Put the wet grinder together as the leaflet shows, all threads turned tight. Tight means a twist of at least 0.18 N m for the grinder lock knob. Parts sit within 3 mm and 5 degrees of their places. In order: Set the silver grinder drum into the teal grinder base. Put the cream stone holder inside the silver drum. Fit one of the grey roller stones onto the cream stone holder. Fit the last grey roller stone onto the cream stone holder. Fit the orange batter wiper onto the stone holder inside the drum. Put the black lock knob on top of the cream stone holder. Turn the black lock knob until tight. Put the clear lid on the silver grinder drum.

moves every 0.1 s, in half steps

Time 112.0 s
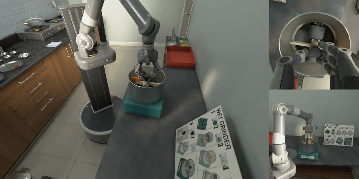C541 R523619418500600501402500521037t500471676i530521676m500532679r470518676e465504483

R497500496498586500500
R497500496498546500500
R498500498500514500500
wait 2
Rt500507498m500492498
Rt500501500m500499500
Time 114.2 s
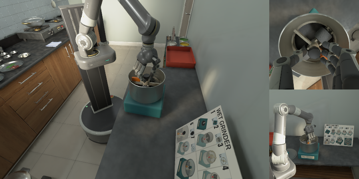C541 R523619418500600500415500447048t500463676i530534678m500534678r470534678e462503479

R498500500502398500500
R500500500502398500500
R500500498500400500500
R500500500500400500500
R500500500500400500500
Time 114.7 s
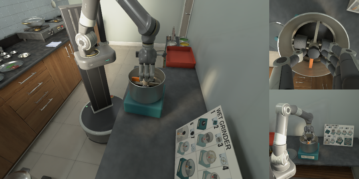C541 R523619418500600500498500400048t500463676i530535678m500534678r470534678e458502475

R500500500500400500500
R498500500500400500500
R500498500502400500500
R500500500502400500500
R500500500500400500500
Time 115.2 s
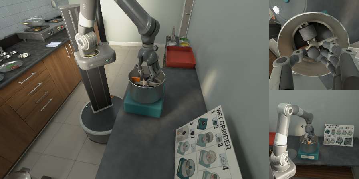C541 R523619418500600500581500442048t500463676i530535678m500534678r470534678e455501470

R498500500500400500500
R500500500500398500500e497500492
R500500500500398500500
R500500500500400500500
R498500500500400500500
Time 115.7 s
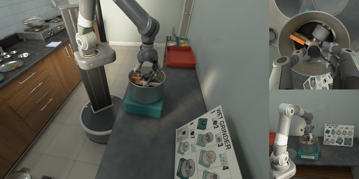C541 R523619418500600500593500536048t500463676i530535678m500534678r470534678e453501468

R500500500500400500500
R500500500500400500500
R500500500500398500500
R500500498500398500500
R500500500500400500500
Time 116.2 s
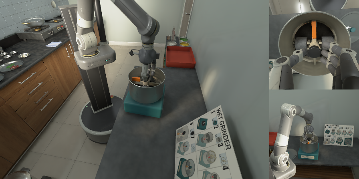C541 R523619418500600500522500598048t500463676i530535678m500534678r470534678e450501464

R500500500500400500500
R500500500500416500500
R500500500500456500500
hold
hold
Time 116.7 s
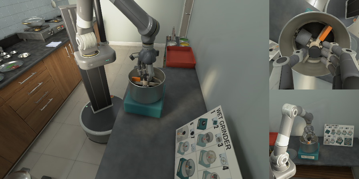C541 R523619418500600500473500596048t500463676i530535678m500534678r470534678e449501462

Rt500507500i500493500m500493500r500495500
Rt500511500i500490500m500490500
Rt500505500i500495500m500495500r500495500
Ri500495500m500501500r500495500
R500500498i500497500r500495500
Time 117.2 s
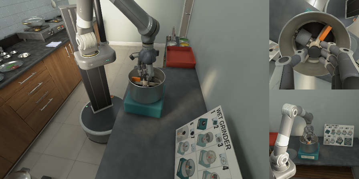C541 R523619418500600500474500596041t500468676i530526678m500532679r470528678e449501462

Rt500505499i500498500m500496499r500499500
Rt500515495i500494498m500489497r500495498
Rt500525491i500490496m500484496r500491496
R500500500500516500500t500526490i500489496m500483495r500489496
R498498502500556500500t500524491m500482496r500492498
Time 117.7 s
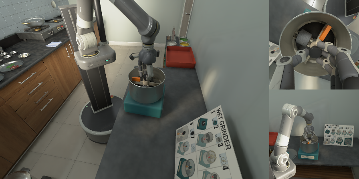C541 R523619417500600500484500599037t500474675i530516675m500533678r470517674e449502462

R499498504500590500500t500521493r500497500
R499498506498600500500t500518494i500499501r500501501e511498521
R501498506498602500500t500515495i500501501m500484497r500503501
R501500506500602500500t500513495i500502501m500485497r500503501
R503500504500602500500t500511496i500504501m500487497r500504501
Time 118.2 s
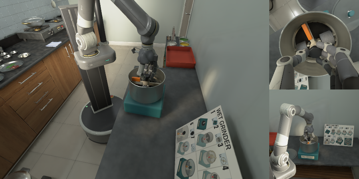C541 R522619417500600500572500569037t500473676i530515675m500533679r470518675e451501465

R503500504500602500500t500510496m500488497
R504500503498602500500t500510497i500504501m500487497r500503501
R504500503498602500500t500512496i500502500
R504500501500602500500t500515495i500499500m500487497r500499500
R504500501500602500500t500516495m500487497
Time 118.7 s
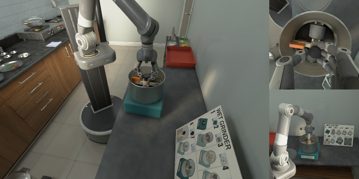C541 R522619418500600500598500479037t500471676i530518676m500532678r470521676e453501469

R506500501500602500500m500486497
R506500499500602500500
R506500499500602500500m500487497e515502518
R506500499498602500500t500515495
R506500497498604500500i500501500
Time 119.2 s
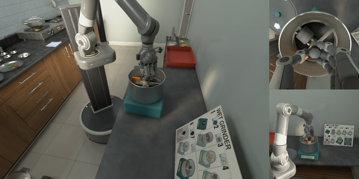C541 R522619418499600500536500407037t500471676i530517676m500532678r470520676e456501473

R506500497500602498500
R503500496500602498500
R503500496498602500500
R503500496498602500500
R501500494500602500500
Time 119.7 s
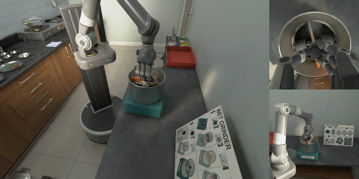C541 R523619419500600500443500418037t500472676i530518676m500532679r470520676e459502477

R501500494500602500500
R501500494500602500500
R499500494498604500500e519506522
R497500494498604500500
R497500496500602500500
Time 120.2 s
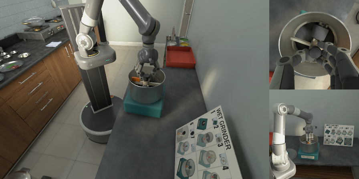C541 R523620418500600500400500502037t500472676i530518676m500532679r470520676e464503481

R497500496500602500500
R497500496498586500500
R496500499498546500500
R496500499500514500500t500513496
hold
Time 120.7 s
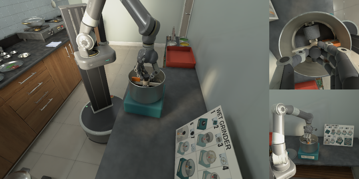C541 R523620418500600500413500550037t500472676i530518676m500532679r470520676e467505485

hold
Rt500508498m500492498
Rt500501500m500499500
Rt500499500i500501500m500501500r500501500
Rt500498500i500503500m500502500r500503500
Rt500497500i500505500m500504500r500505500
Rt500494500i500510501m500506500r500510501
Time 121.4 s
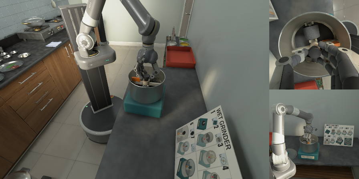C541 R523620418500600500413500550044t500468676i530522676m500536679r470523676e467505485

Rt500493499i500512501m500503499r500511501
Ri500510501m500499499r500509501
Rt500498499i500507501m500497499r500506501
Rt500499500i500504501m500497500
R500498500500484500500t500500501
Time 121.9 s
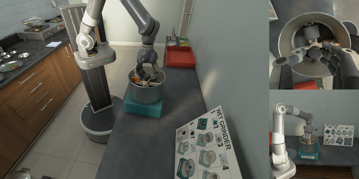C541 R523620418500600500412500548049t500463675i530534678m500535678r470534678e467505485

R500500500500444500500
R500500500500412500500
R500500500500400500500
R500500500502398500500
R500500500502400500500
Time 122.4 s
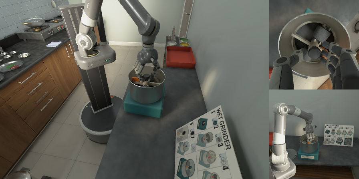C541 R523620418499600500407500464049t500463676i530534678m500535678r470534678e463503480

R500500500500400500500
R500498500500400500500
R500498500500400500500
R500500500500400500500
R498500500502400500500
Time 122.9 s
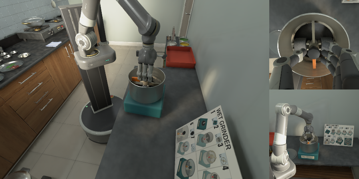C541 R523620418499600500478499403049t500463676i530534678m500535678r470534678e459502475

R498500500502400500500
R500500500500398500500
R500500500500398500500e493500493
R500500500502400500500
R500500500500400500500
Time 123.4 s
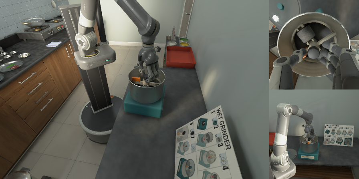C541 R523620418500600500569500427049t500463676i530534678m500535678r470534678e456502472

R500500498500400500500
R500500500500400500500
R500500500500400500500
R498500500500400500500
R498500500500400500500
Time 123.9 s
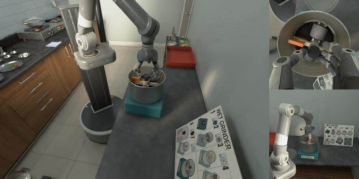C541 R523620418500600500599500516049t500463676i530534678m500535678r470534678e453501468

R500500500500398500500
R500500500500398502500
R500500500500400502500
R500500500500400500500
R500500500502400500500
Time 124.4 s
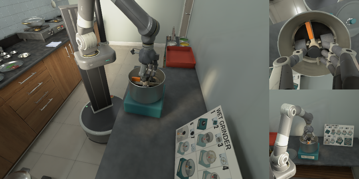C541 R523620418500600500541500591049t500463676i530534678m500535678r470534678e451501464

R500500500500400500500
R500500500500400500500e495500493
R500498500500416500500
R500500500500454500500
R500500500
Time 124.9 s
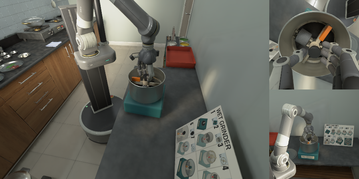C541 R523620418500600500473500596049t500463676i530534678m500535678r470534678e449502462

hold
Rt500508499i500494500m500493500r500494500
Rt500503499i500499500m500499500r500499500
Rt500511497i500496499m500495499r500496499
Rt500518494i500492498m500491497r500492498
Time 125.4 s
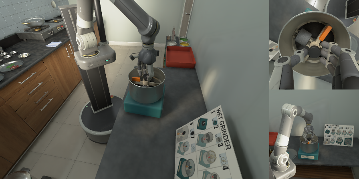C541 R523619418500600500473500596040t500469675i530531677m500532678r470531677e449502462

Rt500526490i500487496m500486496r500487496
Rt500523491i500489497m500486496r500489497
R498498502500516500500t500523492i500491498m500482496r500491498
R499498504500556500500m500480495
R497498504500588500500t500522492i500496500m500479495r500496500
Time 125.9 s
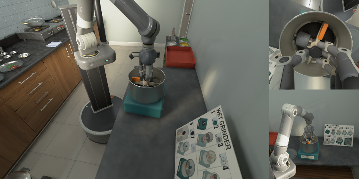C541 R523620417500600500502500600036t500474674i530517674m500533678r470516674e450502462

R499500506500600500500t500522492i500497500m500478495r500497500
R499500506500602500500m500477495
R501500506498602500500r500499500
R503500508498600500500t500519494i500500501m500478495r500501501
R505500507500602500500t500518494i500501501m500479495r500502501
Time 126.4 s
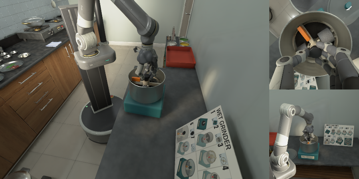C541 R522620417500600500584500555036t500473675i530515675m500533678r470515674e451501466

R505500505500602500500t500516495i500502501m500481496r500503502
R507502505500600500500t500515495i500503501m500483496r500503501
R506502503500600500500t500513496i500504501m500484497r500503501e515500518
R506502503500600500500m500486497r500503501
R506502503498602500500t500513496
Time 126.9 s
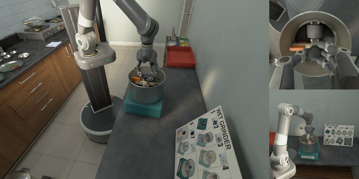C541 R522619418500600500592500462037t500472675i530519676m500532679r470519676e454501470

R506502501500602500500
R508502499500600500500
R508502499500600500500
R506502499498602500500
R506502497498602500500t500515495r500500499
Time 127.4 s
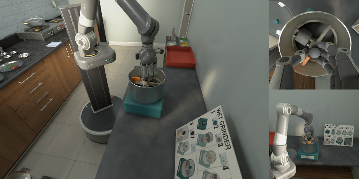C541 R522620418499600500520500402037t500471676i530519676m500531679r470519676e457501473

R506502497500602498500
R506502497500600498500
R503502496498600500500t500516495i500499500m500486496
R503502496498602500500m500485496r500499500
R501502496500606500500t500517495i500498500m500484496r500498500e519506520
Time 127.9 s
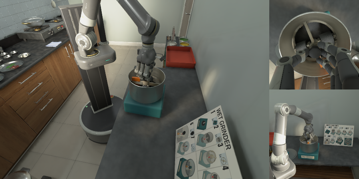C541 R523620419500600500431500428037t500472675i530519676m500532679r470519675e459502477

R501502494500606500500
R499502494500608500500
R497502494500592500500t500514496i500501500r500501501
R497502496500548500500t500513496m500485496
R497502496498516500500t500512496i500502500m500486496
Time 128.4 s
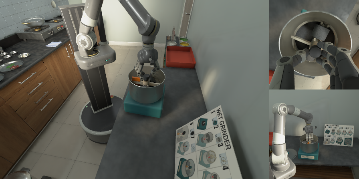C541 R523620419500600500400500491037t500473675i530518676m500533679r470519676e463503481

Rt500511497m500485496r500502500
Rt500510497
R497502492t500506498m500491498r500501500
Rt500501500m500498500r500499500
Rt500499500i500501500m500501500r500500501
Rt500498500i500502500m500503500r500502500
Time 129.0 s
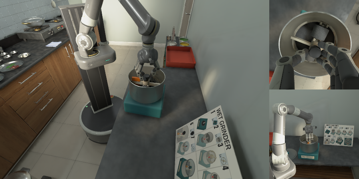C541 R523620418500600500400500491039t500471676i530520676m500533679r470520676e463503481

Rt500497500i500504500m500504500r500504500
Rt500495500i500509501m500506500r500509500
Rt500491499i500513501m500505499r500514501
Ri500512501m500501499
Rt500495500i500508501m500498499r500508501
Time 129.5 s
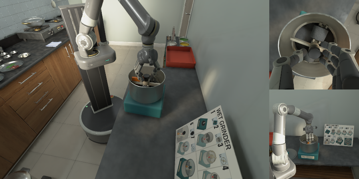C541 R523620418500600500400500492053t500463675i530532677m500539678r470532677e463503481

Ri500504501r500504501
R500488500t500500501i500502501
R500458502502500500500
R500434514i500501500r500501500
R501432540504502501500
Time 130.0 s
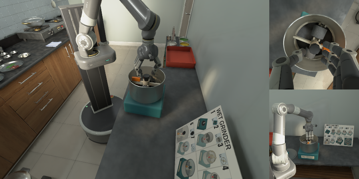C541 R523612419500600500400500492053t500461676i530536678m500537678r470536678e459501482

R503446568506502501500
R506472588506500501500
R503496598506502501500
R505510600508502501500
R505516598508502501500
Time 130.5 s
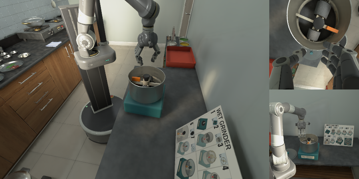C541 R524605443500600506400500494053t500461676i530536678m500537678r470537678e448497488

R505522596508502501500
R505530596508502501500
R504540590508502501500
R503548584508502499500
R504560576508502499500
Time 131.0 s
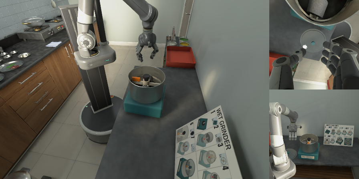C541 R526615469500599513400500496053t500461676i530536678m500537678r470537678e447496491

R503570568508502501500
R504580558508502501500e547518522
R502588546508502499500
R500592534508502499500
R499596522508502499500
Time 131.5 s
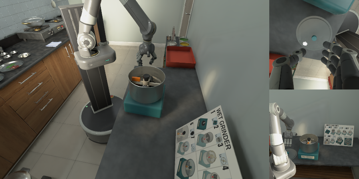C541 R526638485499598520400499498053t500461676i530536678m500537678r470537678e461502496

R502598512508502499500
R501592506
R500576502504500497500
R498552500502500498500
R497524496
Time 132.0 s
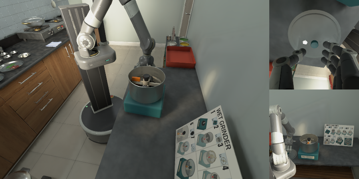C541 R527660487499597524400499499053t500461676i530536678m500537678r470537678e477511495

R500504498
hold
hold
R500522500
R500542500
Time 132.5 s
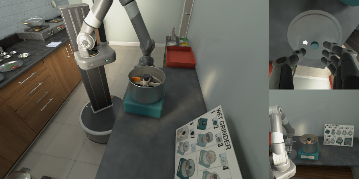C541 R527663487500597524400500499053t500461676i530536678m500537678r470537678e479513494

R500542500
R500532500
R500518498
hold
R500504500t500509500i500493501m500492500r500491500
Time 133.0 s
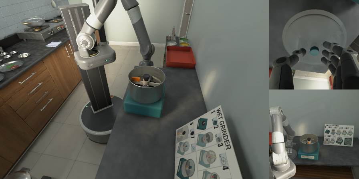C541 R527670487499597524400499499053t500461676i530536677m500537678r470537678e484517493

Rt500513500i500490501m500488500r500488500
Rt500513500i500489501m500488500r500488500
Rt500506500i500489500m500494500r500495500
Rt500505500i500490500m500495500r500495500
Ri500495500m500496500
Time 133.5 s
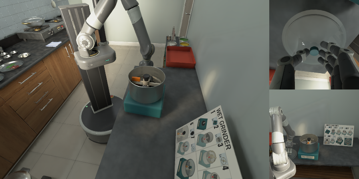C541 R526670487499597523400499499029t500473676i530527678m500525678r470524678e484517494

Rt500501500i500496501m500499500
Rt500505498i500499500m500498499r500498499
Rt500513495i500495499m500493498r500495498
Rt500519493i500492498m500490497r500492497
Rt500516494r500494498
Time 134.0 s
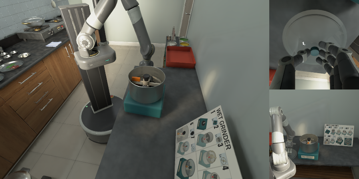C541 R527670487499597523400499499025t500478675i530521676m500526678r470517676e484517494

Rt500513495i500496499m500489497
Rt500510497i500501501m500490498r500500501
Rt500507498m500491498r500502501
Rt500505498i500502501m500492498
R498486502t500503499i500503501m500493499r500503501
R498454502t500502499r500503501
